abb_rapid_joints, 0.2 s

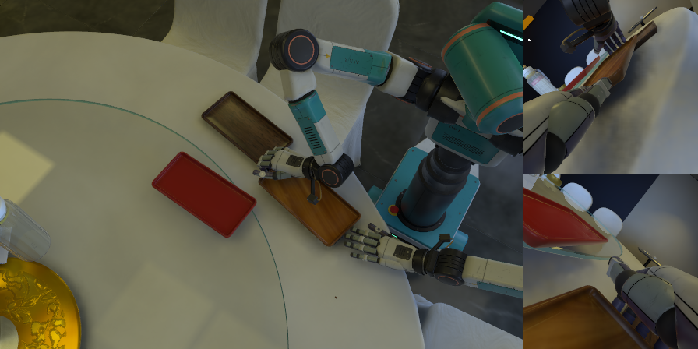R joints -32 131 19 135 -119 103 -19, 431 -414 782, 10 -39 -92, 10 -91 40, 0, tips 54 100 78, 23 74 107, 5 65 108, -12 61 103, -30 55 88. L joints 110 38 -119 119 84 -5 -3, 465 -65 742, 8 -40 -91, -12 91 -41, 25, tips 56 -104 74, 27 -141 91, 5 -147 100, -17 -141 93, -40 -120 81. Torso joints 195. Camera 981 -50 2049, -38 -27 -89, -54 84 -3
T_ROB_R: MoveAbsJ [-32.3,130.8,19.0,134.7,-119.0,102.5,-19.2], vmax, fine, tool0;
T_ROB_R: g_MoveTo 0.0;
T_ROB_R: Set_thumb [53.9,100.1,78.0];
T_ROB_R: Set_index [22.6,73.7,106.6];
T_ROB_R: Set_middle [5.1,65.5,108.2];
T_ROB_R: Set_ring [-12.1,61.2,102.9];
T_ROB_R: Set_little [-29.7,54.9,87.8];
T_ROB_L: MoveAbsJ [109.9,38.3,-118.8,118.7,84.1,-4.9,-3.3], vmax, fine, tool0;
T_ROB_L: g_MoveTo 25.3;
T_ROB_L: Set_thumb [55.6,-103.7,74.3];
T_ROB_L: Set_index [26.9,-141.1,91.2];
T_ROB_L: Set_middle [5.0,-146.9,100.4];
T_ROB_L: Set_ring [-17.1,-141.3,93.2];
T_ROB_L: Set_little [-39.7,-120.3,81.2];
Set_torso [194.9];

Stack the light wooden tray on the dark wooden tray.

T_ROB_R: MoveAbsJ [-23.4,128.0,8.7,136.2,-123.7,99.3,-22.6], vmax, fine, tool0;
T_ROB_R: Set_thumb [54.7,99.2,77.7];
T_ROB_R: Set_index [22.5,68.9,105.5];
T_ROB_R: Set_middle [5.2,61.3,105.4];
T_ROB_R: Set_ring [-11.8,58.3,100.5];
T_ROB_R: Set_little [-29.6,54.4,87.6];
T_ROB_L: MoveAbsJ [99.7,35.5,-105.0,119.9,64.6,-17.3,13.8], vmax, fine, tool0;
T_ROB_L: g_MoveTo 28.5;
T_ROB_L: Set_thumb [55.9,-103.5,74.3];
T_ROB_L: Set_index [26.9,-141.2,91.0];
T_ROB_L: Set_middle [12.4,-153.2,91.3];
T_ROB_L: Set_ring [-17.1,-141.7,93.3];
T_ROB_L: Set_little [-39.7,-120.2,81.0];
